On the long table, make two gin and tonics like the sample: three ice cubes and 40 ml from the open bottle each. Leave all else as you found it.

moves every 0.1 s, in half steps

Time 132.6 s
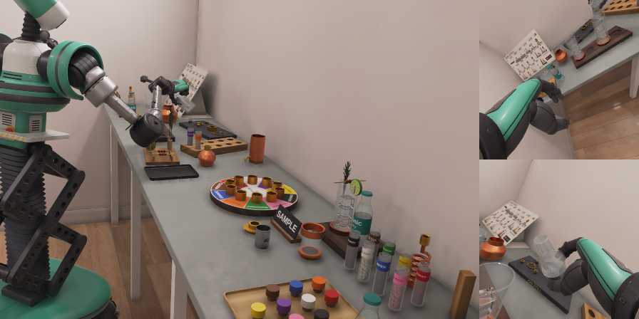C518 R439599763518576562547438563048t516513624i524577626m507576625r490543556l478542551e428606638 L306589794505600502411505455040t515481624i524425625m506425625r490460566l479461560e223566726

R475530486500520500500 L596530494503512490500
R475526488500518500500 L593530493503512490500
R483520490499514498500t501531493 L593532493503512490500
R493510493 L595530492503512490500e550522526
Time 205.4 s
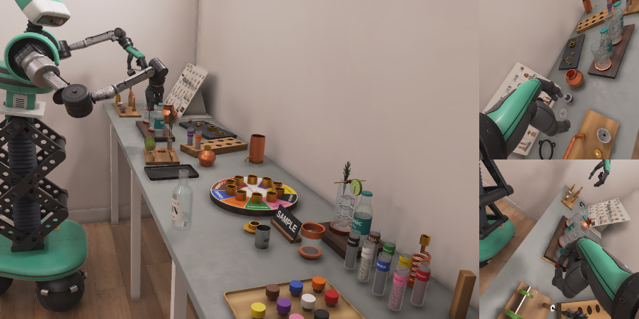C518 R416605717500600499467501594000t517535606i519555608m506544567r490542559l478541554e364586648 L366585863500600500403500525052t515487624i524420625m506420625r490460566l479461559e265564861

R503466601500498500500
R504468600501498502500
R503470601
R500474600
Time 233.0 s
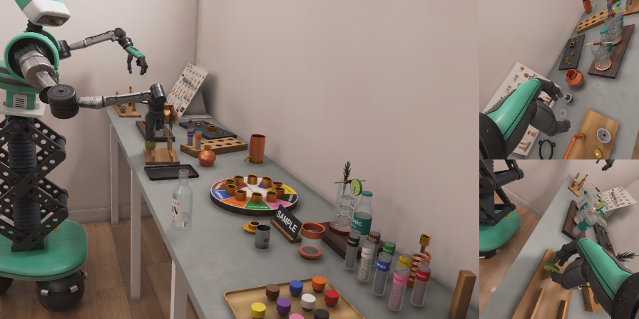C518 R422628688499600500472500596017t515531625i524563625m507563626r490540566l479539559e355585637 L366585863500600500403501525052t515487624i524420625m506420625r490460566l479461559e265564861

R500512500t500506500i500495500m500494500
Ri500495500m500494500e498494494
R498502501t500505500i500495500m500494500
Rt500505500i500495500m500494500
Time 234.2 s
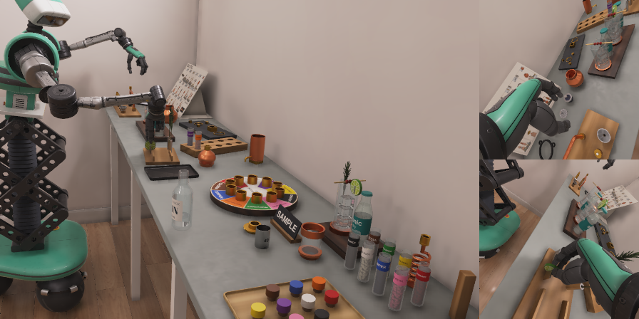C518 R422629688499600500472500596002t515538625i524555625m507554626r490540561l479540556e355585636 L366585863500600500403501525052t515487624i524420625m506420625r490460566l479461559e265564861

R500496500i499496499r500501498l500501498
R500476500
R500452500
R497446502499502498500
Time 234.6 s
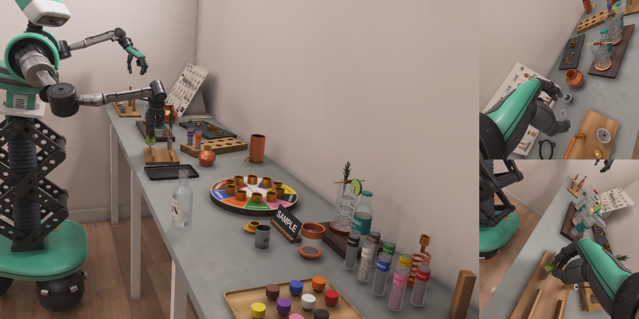C518 R422622688500600500472500596002t515538625i524555626m507554626r490541560l479541554e356584636 L366585863500600500403500525052t515487624i524420625m506420625r490460566l479461559e265564861

R493448507500506497500
R480450527500516500500
R467452550501526502500
R458452569500532500500
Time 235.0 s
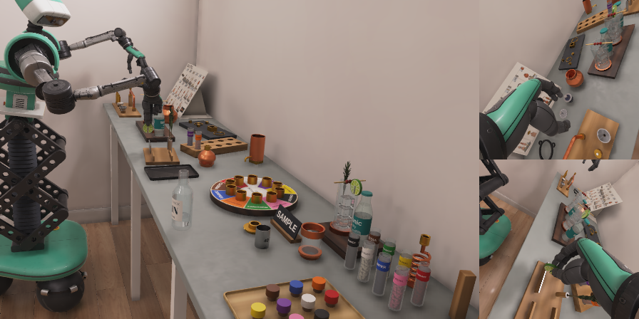C518 R417612695500600500486500599002t515538625i524555626m507554626r490541559l479541554e353580632 L366585863500600500403500525052t515487624i524420625m506420625r490460566l479461559e265564861

R452452578500536500500
R454454584500536500500
R461456587503536500500
R467456589503538500500
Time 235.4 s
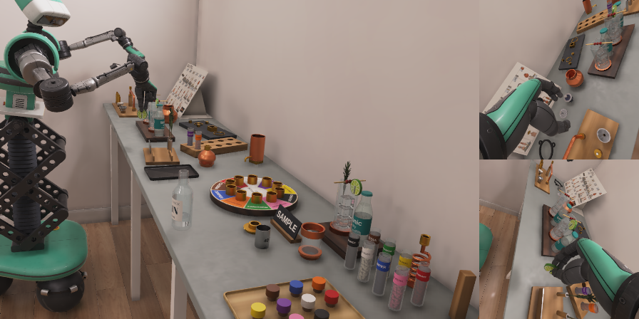C518 R407602714500600499513500599002t515538625i524555626m507554626r490541559l479541554e352578631 L366585863500600500403500525052t515487624i524420625m506420625r490460566l479461559e265564861

R474456592501538502500
R484456595500536500500
R491458595502536499500
R498460597503538500500
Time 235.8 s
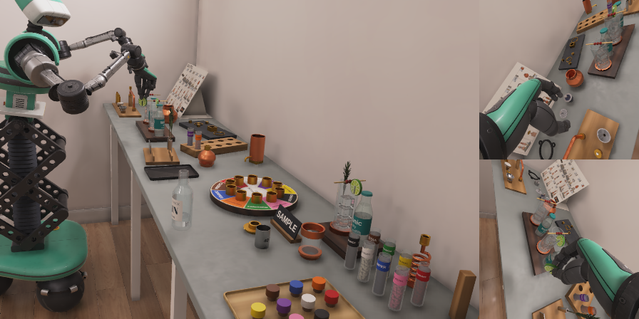C518 R404592735500600499540500592002t515538625i524555626m507554626r490541559l479541554e362582642 L366585863500600500403500525052t515487624i524420625m506420625r490460566l479461559e265564861

R503464598501538502500
R506468601500538500500
R506474601502536499500
R502482604502536499500
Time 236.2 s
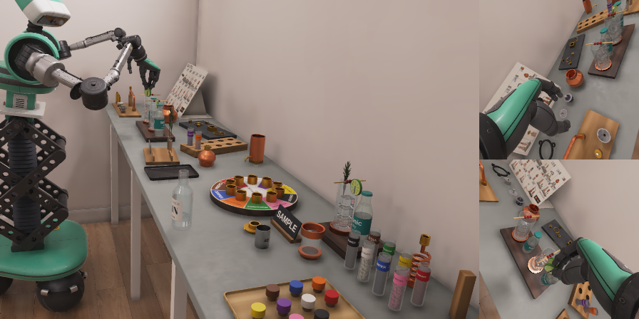C518 R405586757500600500564500577002t515538625i524555626m507554626r490541559l479541554e374581664 L366585863500600500403500525052t515487624i524420625m506420625r490460566l479461559e265564861

R498488604500536500500
R493492605500536500500
R489498603502536499500
R486504601502536499500
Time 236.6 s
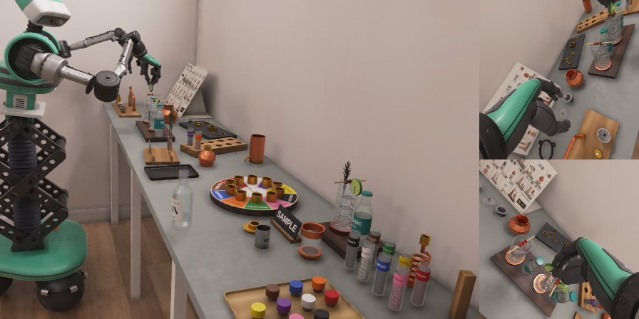C518 R403584777500600499580500560002t515538625i524555626m507554626r490541559l479541554e378578688 L366585863500600500403500525052t515487624i524420625m506420625r490460566l479461559e265564861

R485508596500534500500e494474599
R486514584500530500500e494464578
R488516562500524500500e495460552
R494522536500514500500e500472524
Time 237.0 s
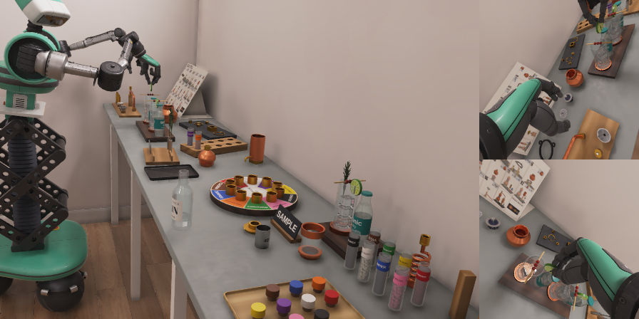C518 R400587795500600499591501541002t515538625i524555626m507554626r490541559l479541554e377570705 L366585863500600500403500525052t515487624i524420625m506420625r490460566l479461559e265564861

R498524514502508499500e502490506
R500518503
hold
hold
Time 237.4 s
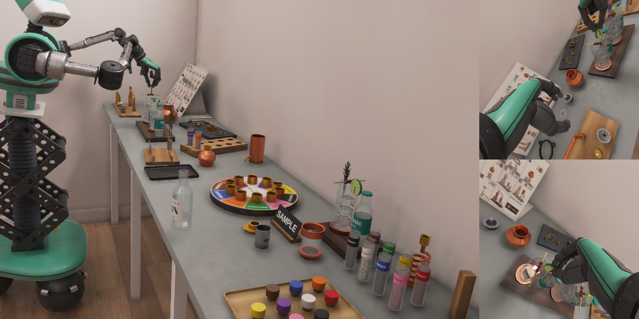C518 R400590797500600500593500537002t515538625i524555626m507554626r490541559l479541554e377569706 L366585863500600500403500525052t515487624i524420625m506420625r490460566l479461559e266564861

hold
R502506499498492501500
R505516497498488501500
R505524497500490500500
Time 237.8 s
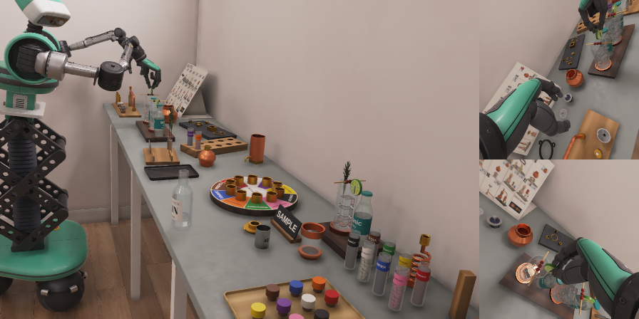C518 R400593797500600499591500542002t515538625i524555626m507554626r490541559l479541554e377570705 L366585863500600500403501525052t515487624i524420625m506420625r490460566l479461559e265564861

R502530499500494500500
R500530500
R500524500t500506498i500497499m499496498r500501499
R500516500t500502500i500499500m500499500r500501500
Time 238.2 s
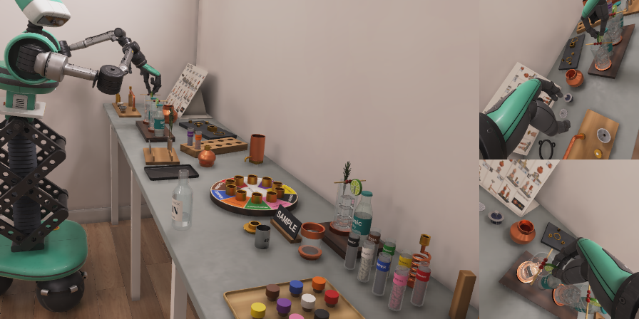C518 R400598797500600499590501544002t515538625i524555626m506554626r490541559l479541554e377574703 L366585863500600500403501525052t515487624i524420625m506420625r490460566l479461559e265564861

Rt500499500i500501500m500501500r500499500
R499502498t500499500i500501500m500501500r500499500
Rt500498500i500502500m500502500
Rt500498500i500503500m500502500
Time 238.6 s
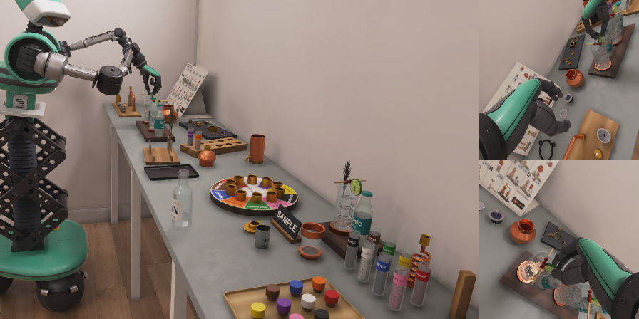C518 R400599797500600499590500544006t515535625i524557626m506556627r491540559l479541554e377574703 L366585863500600500403501525052t515487624i524420625m506420625r490460566l479461559e265564861

R500498500t500495499i499506499m500507499r500500501l500500501
Rt500494499i500506499m500508499r500500503
Rt500496499i500504500m500506499r500500504l500500503
Rr499500504
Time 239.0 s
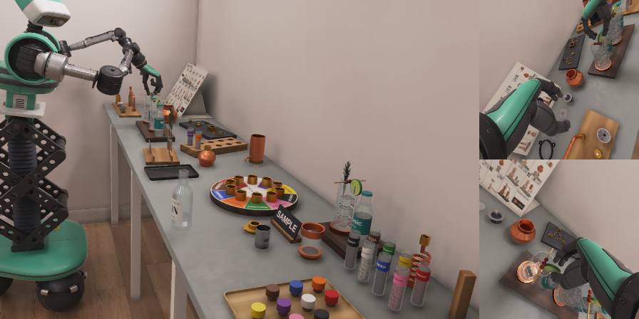C518 R400599797500600499590500544018t515530624i524563625m507564625r491540563l479541556e377574703 L366585863500600500403501525052t515487624i524420625m506420625r490460566l479461559e265564861

R500494500r499500503
R500476500l500500502
R501460494t500497500i500503500m500503500r500500502
R510462473t500491500i500509500m500508500
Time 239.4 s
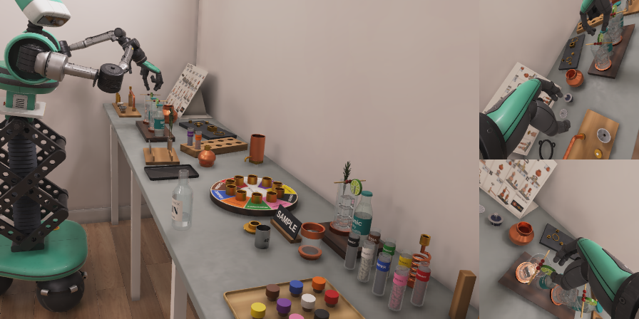C518 R401593796500600499590500544022t515528624i524565626m507566625r490540566l478541558e377572704 L366585863500600500403501525052t515487624i524420625m506420625r490460566l479461559e266564861

R522472448l500499501
R534482420500502500500e512496430
R542486404500504500500e510498414
R545488397e504502409
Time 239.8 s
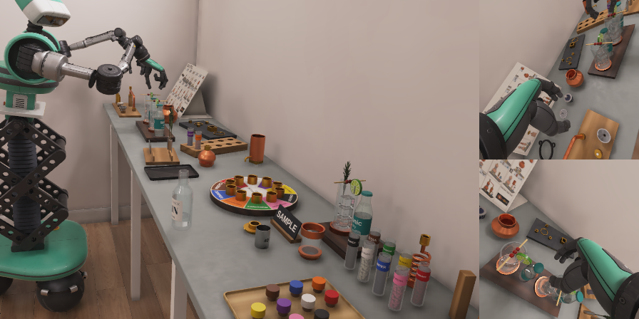C518 R409590778500600499591500543036t515521624i524572626m507572625r490540566l478540559e380571690 L366585863500600500403501525052t515487624i524420625m506420625r490460566l479461559e265564861

R544490396500502500500l501499501e498504411
R545490397500504500500e492502413
R543494398e487500416
R543494398500502500500
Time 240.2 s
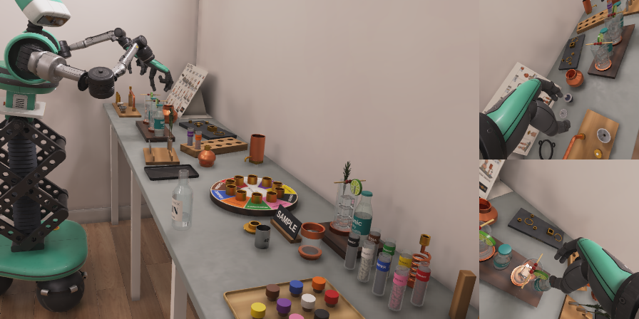C518 R419588756500600500591500541036t515521624i524572626m507572625r490540566l479539560e378572670 L366585863500600499403501525052t515487624i524420625m506420625r490460566l479461559e265564861

R545494397500502500500
R542496397500502500500
R539494396500504500500
R538492395
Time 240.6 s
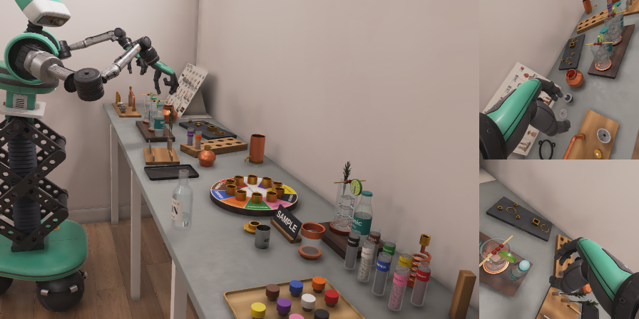C518 R428587733501600500592500539036t515521624i524572626m507572625r490540566l479539560e373572654 L366585863500600499403501525052t515487624i524420625m506420625r490460566l479461559e265564861

R537488396
R537490396500502500500e466480441
R536492401e466480448
R530496415500502500500e473484462
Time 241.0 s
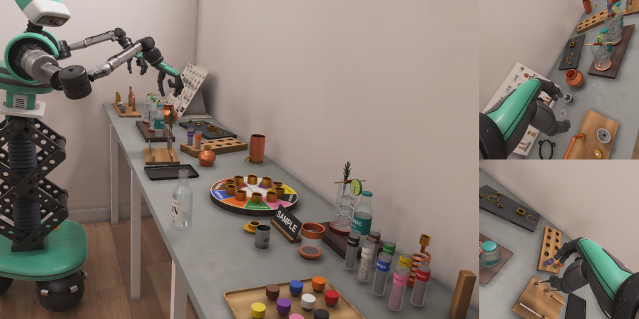C518 R436585711500600500593500538036t515521624i524572626m507572625r490540566l479539560e365568640 L366584863500600500403501525052t515487624i524420625m506420625r490460566l479461559e265564861

R524504434
R516514460500502500500
R507520483
R501514494
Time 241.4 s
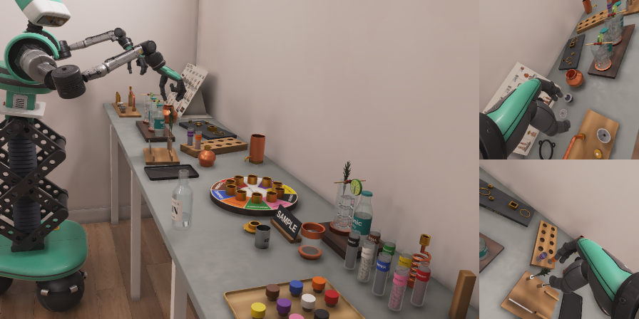C518 R439588704500600500593500537036t515521624i524572626m507572625r490540566l479539560e361567636 L366585863500600500403501525052t515487624i524420625m506420625r490460566l479461559e265564861

hold
hold
R498502501
R496516505
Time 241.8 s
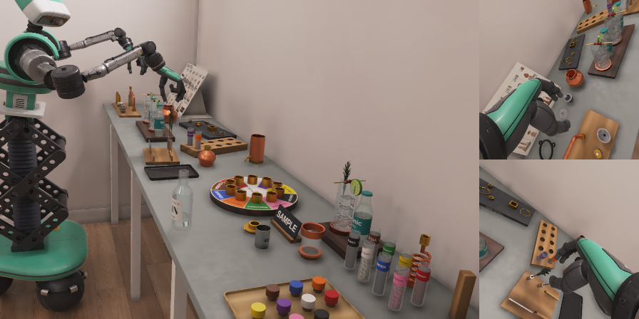C518 R439589704500600500593500537036t515521624i524572626m507572625r490540566l479539560e361568635 L366585863500600500403501525052t515487624i524420625m506420625r490460566l479461559e265564861

R493532507
R493540505
R497542502
R498536501
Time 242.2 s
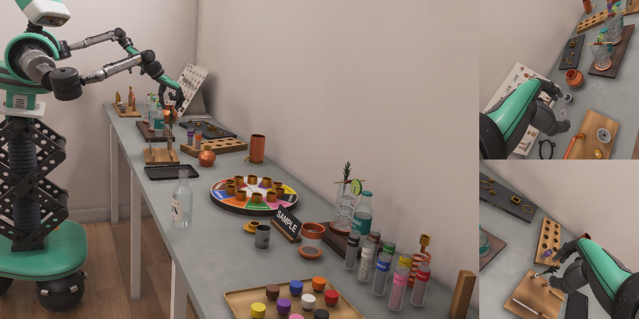C518 R438598705500600500593500537036t515521624i524572626m507572625r490540566l479539560e359569634 L366585863500600500403501525052t515487624i524420625m506420625r490460566l479461559e265564861

R500526500t500502501i500496500m500497500
R500514500t500504501i500494500m500495500
R500506500t500505500i500494500m500495500
Rt500506500i500494500m500495500
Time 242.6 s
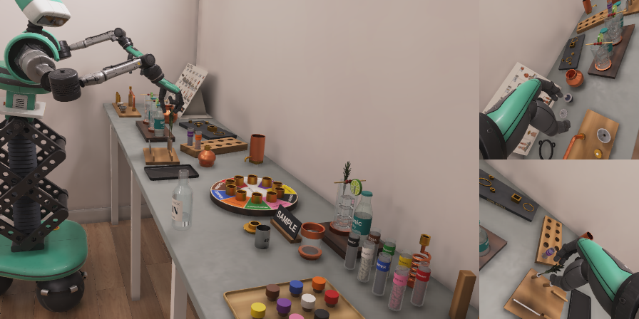C518 R438601705500600500593500537026t515525625i524566626m507567625r490540566l479539560e359570634 L366585863500600500403501525052t515487624i524420625m506420625r490460566l479461559e265564861

Rt500506500i500494500m500495500
Rt500505500i500494500m500495500
Rt500505500i500494500m500494500
Rt500501500i500494500m500499500
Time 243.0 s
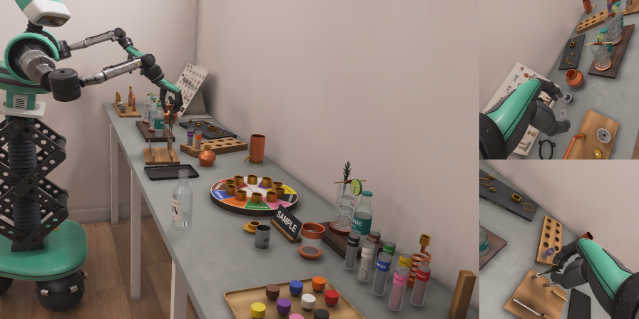C518 R438601705500600500593500537016t515529625i524559626m507562626r490540566l479539560e359570634 L366585863500600500403501525052t515487624i524420625m506420625r490460566l479461559e265564861

Rt500503499i500497499m500498499
Rt500508498i499498499m500497499r500500499l500500499
Rt501509498m500496499r500500497l500500497
Ri499498499
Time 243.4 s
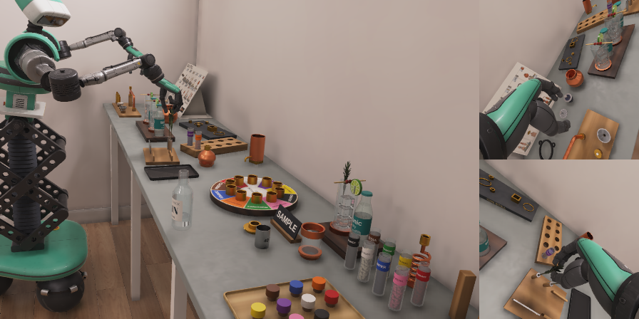C518 R438601705500600500593500537015t515531625i524559626m507562626r490540564l479539558e359570634 L366585863500600500403500525052t515487624i524420625m506420625r490460566l479461559e265564861

Rt501507498i500497499r500500497l501500497
Rr500500497l501501498
hold
R500496500
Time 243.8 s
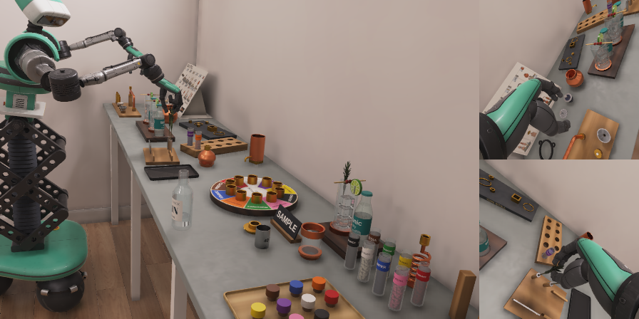C518 R438601705500600500593500537014t515531624i524559626m507561626r490540561l479540555e359570634 L366585863500600500403501525052t515487624i524420625m506420625r490460566l479461559e265564861

R500472500t500505499i499497499r500501499l500501499
R498446501
R497432500
R498428501
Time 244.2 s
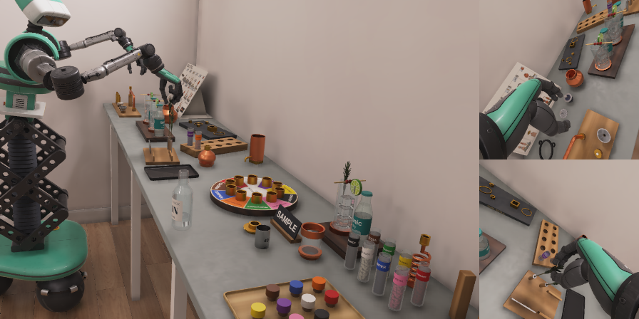C518 R438589705500600500593500537014t515531625i524558625m507561626r490541561l479541555e360568635 L366585863500600500403501525052t515487624i524420625m506420625r490460566l479461559e265564861

R495438511498496501500
R490450527498492501500
R481452550500486500500
R473448573500480500500e532488539
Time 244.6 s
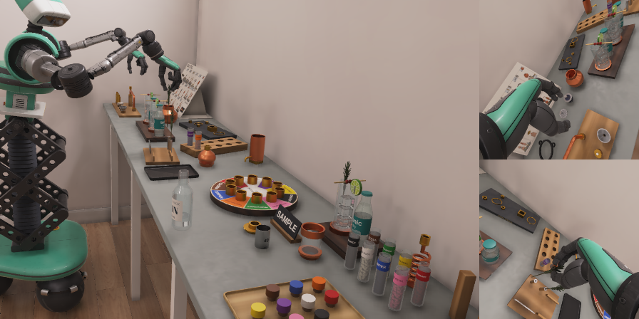C518 R435577713500600500590500544014t515531625i524558625m507561626r490541561l479541555e365567640 L366585863500600500403500525052t515487624i524420625m506420625r490460566l479461559e265564861

R468448586500476500500
R467448589500476500500
R469446588500476500500
R471442584500476500500
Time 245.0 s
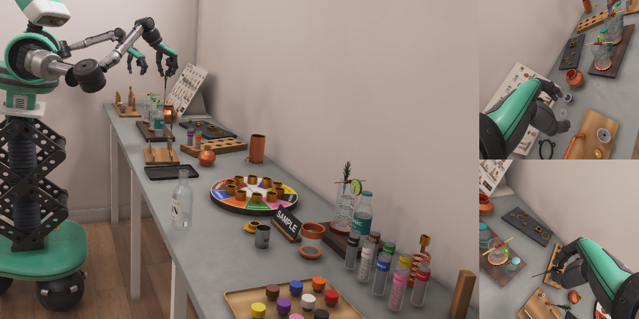C518 R428565732500600499580500560014t515531625i524558625m507561626r490541561l479541555e374564653 L366585863500600500403500525052t515487624i524420625m506420625r490460566l479461559e266564861

R473438583500476500500
R473438583500478500500
R466448587502478499500
R461462591502478499500
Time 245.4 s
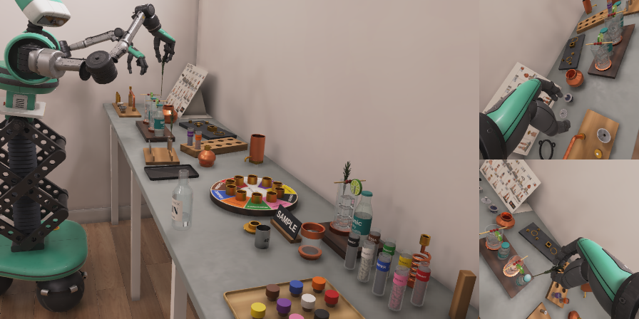C518 R421554751501600499569500573014t515531625i524558625m507561626r490541561l479541555e380557669 L366585863500600500403500525052t515487624i524420625m506420625r490460566l479461559e266564861

R456478590500478500500e511480564
R454490587500478500500e507482559
R459500573503482500500e505492548
R469510556503486500500e503502535
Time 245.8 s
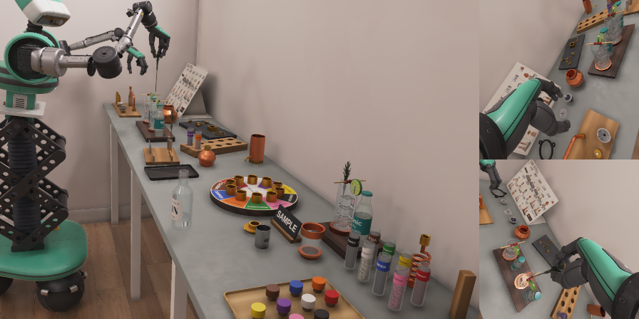C518 R412552768500600500557500582014t515531625i524558625m507561626r490541561l479541555e381554681 L366585863500600500403500525052t515487624i524420625m506420625r490460566l479461559e265564861

R481520533500492500500
R492524513500496500500
R497516502
hold
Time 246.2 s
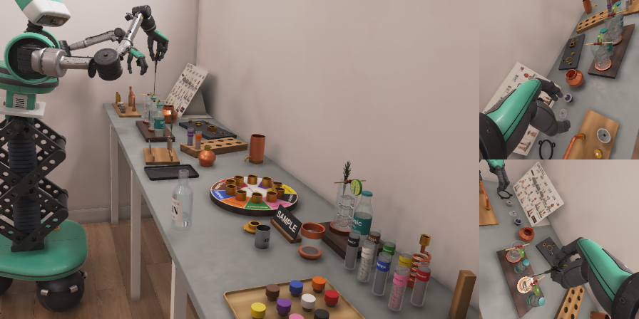C518 R410556771500600500555500584014t515531625i524558625m507561626r490541561l479541555e381556683 L366585863500600500403500525052t515487624i524420625m506420625r490460566l479461559e265564861

hold
R500500500
hold
hold
